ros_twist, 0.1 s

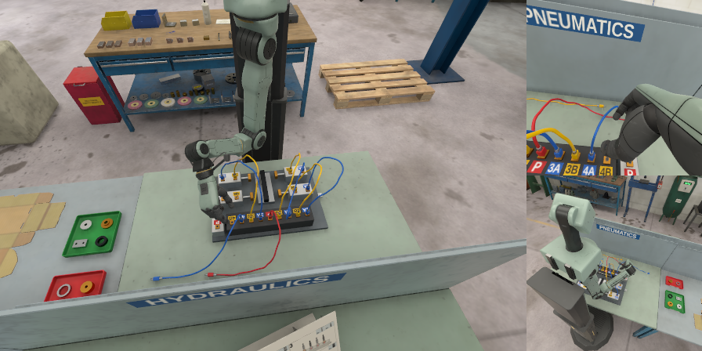R 505 -91 197, 8 45 -89, 100 -8 5, 31, tips 19 22 149, 19 91 150, 8 52 87, -13 49 79. Base. Camera 973 75 1033, -62 -4 -79, -5 100 -1

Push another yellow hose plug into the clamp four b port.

twist: {linear: {x: 0.182, y: 0.065, z: 0.015}, angular: {x: -0.84, y: 0.07, z: 0.19}}
gripper: {position: 0.032}
thumb: {thumb_x: 0.000, thumb_y: 0.000, thumb_z: 0.000}
index: {index_x: 0.000, index_y: 0.000, index_z: 0.000}
middle: {middle_x: 0.000, middle_y: 0.000, middle_z: 0.000}
ring: {ring_x: 0.000, ring_y: 0.000, ring_z: 0.000}
cmd_vel: {linear: {x: 0.000, y: 0.000}, angular: {z: 0.00}}
